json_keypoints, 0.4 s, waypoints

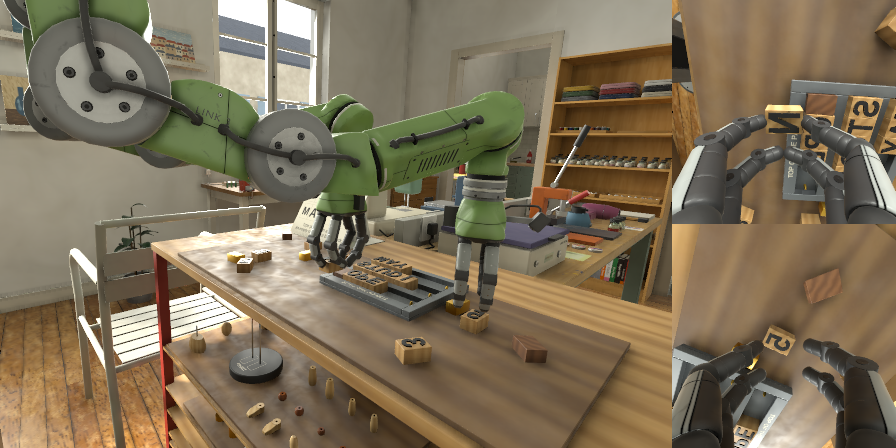R 546 -309 68, -1 1 -100, -82 -57 0, 42, tips 18 -29 147, 18 29 146, -18 29 147, -18 -30 147. L 460 -82 74, -1 1 -100, 99 14 -1, 34, tips 19 25 147, 18 -26 147, -18 -7 141, -18 8 141. Base. Camera 42 -614 285, 60 78 -20, 80 -60 3
{"right": {"points": [546.5, -309.2, 187.9, 571.5, -290.9, 67.8, 520.0, -326.2, 68.0], "thumb": [18.0, -29.4, 146.6], "index": [18.4, 29.1, 146.3], "middle": [-18.4, 29.2, 146.6], "ring": [-18.4, -29.6, 146.7]}, "left": {"points": [461.5, -83.0, 194.1, 487.0, -77.6, 73.9, 433.2, -85.5, 74.4], "thumb": [18.8, 24.8, 146.7], "index": [18.4, -25.6, 146.6], "middle": [-18.4, -7.4, 141.1], "ring": [-18.4, 7.7, 140.8]}, "base": [0.0, 0.0, 0.000]}

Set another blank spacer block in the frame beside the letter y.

{"right": {"points": [562.1, -399.9, 181.0, 581.3, -375.6, 60.9, 541.1, -424.0, 61.2], "thumb": [18.1, -29.3, 146.4], "index": [18.4, 29.4, 146.3], "middle": [-18.4, 29.7, 146.4], "ring": [-18.4, -29.3, 146.7]}, "left": {"points": [510.9, -165.4, 189.7, 530.4, -162.8, 69.6, 490.9, -167.2, 69.7], "thumb": [18.8, 9.8, 141.9], "index": [18.4, -3.8, 139.7], "middle": [-18.4, -7.3, 141.1], "ring": [-18.4, 7.4, 140.7]}}
